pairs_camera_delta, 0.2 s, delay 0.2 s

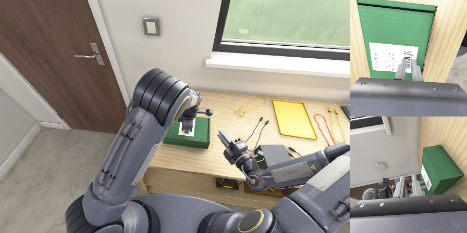R 204 79 706, -41 -64 65, -2 72 69, 14. L 59 65 798, 0 60 80, -14 79 -60, 12. Base. Head 6 52. Camera 766, 0 -61 -79

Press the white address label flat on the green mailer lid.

R: position x=-1 y=+0 z=+0 grip=+36 | L: position x=-4 y=-15 z=-18 rotation rx=-0.6 ry=-0.1 rz=+0.0 grip=+38 | base forward=+0 left=+0 turn_left=+0.0 | head pan=-0.1 tilt=+0.0
